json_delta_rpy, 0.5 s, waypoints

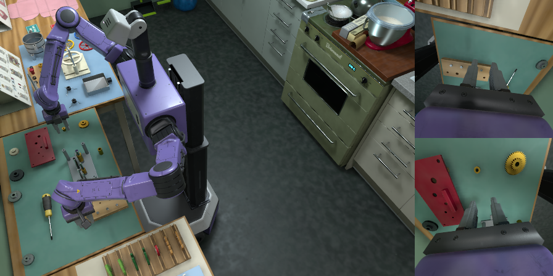R 429 -196 84, 0 1 -100, -100 0 0, 32. L 441 330 140, 0 0 -100, 100 0 0, 29. Base. Camera 289 988 1309, -28 -54 -79, -90 44 1

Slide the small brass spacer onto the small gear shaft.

{"right": {"position": {"x": 4.1, "y": -65.0, "z": -43.7}, "rotation": {"roll": -0.5, "pitch": 0.1, "yaw": 0.0}}, "left": {"position": {"x": 0.0, "y": -0.1, "z": 0.1}, "rotation": {"roll": 0.1, "pitch": 0.0, "yaw": 0.0}}, "base": {"forward": 0.2, "left": 0.0, "turn_left": 0.0}}
